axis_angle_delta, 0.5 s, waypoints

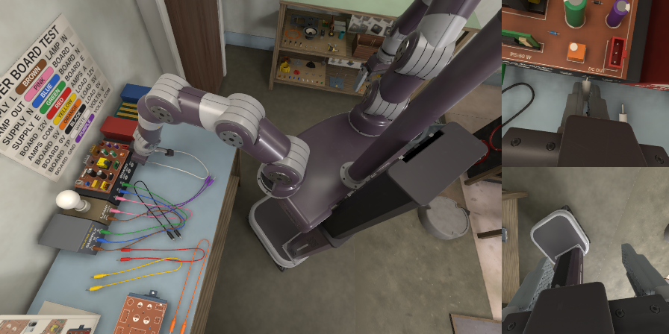R 189 -354 225, 0 0 -100, -35 -94 0, 94. L 488 525 48, 35 34 -87, 70 -71 1, 11. Base. Camera -104 428 872, 35 -27 -90, -56 -82 4

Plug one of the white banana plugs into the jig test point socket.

right position: 0.0 0.0 0.0
left position: 0.7 0.7 0.1; rotation: 0.74 -0.66 -0.09 0.4; gripper: 0.0
base: 0.0 0.0 0.0
